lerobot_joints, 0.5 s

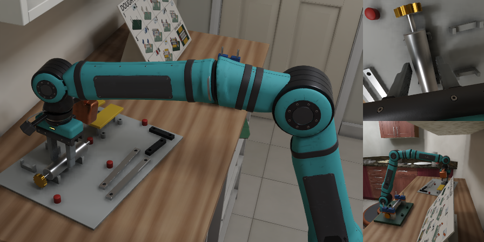R joints -18 15 84 0 80 107, 780 228 49, 0 0 -100, 100 1 0, 44. Camera 91 934 807, 38 -74 -55, -87 -49 6
{"j1.pos": -17.5, "j2.pos": 15.5, "j3.pos": 83.8, "j4.pos": 0.1, "j5.pos": 80.4, "j6.pos": 106.8, "grip.pos": 40}

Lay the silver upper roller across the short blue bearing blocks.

{"j1.pos": -17.5, "j2.pos": 15.6, "j3.pos": 84.5, "j4.pos": 0.1, "j5.pos": 79.8, "j6.pos": 106.7, "grip.pos": 3}
